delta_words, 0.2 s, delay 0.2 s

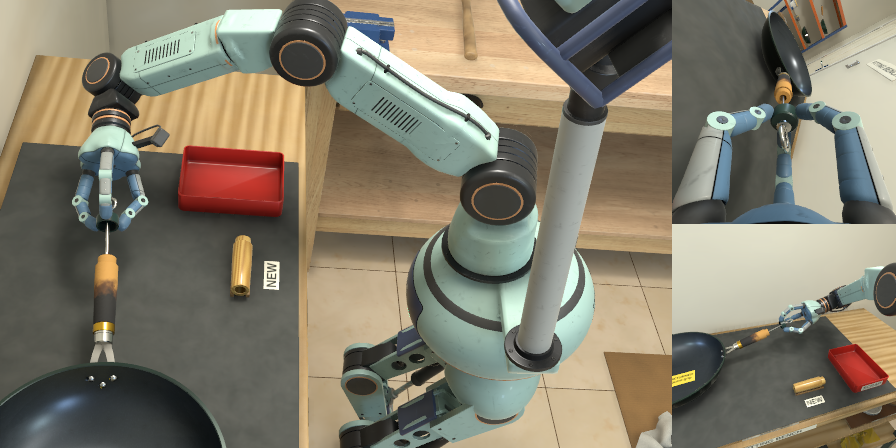R -219 956 897, 12 26 -96, -85 -48 -23, 28, tips 0 -22 146, 20 12 146, -18 10 146. Base. Camera 1102, 9 72 69, 99 -13 0

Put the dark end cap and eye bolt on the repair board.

R left 7 up 17 away 57 tipaway 0 close 14t500508496i491495496m510494495 B500500500
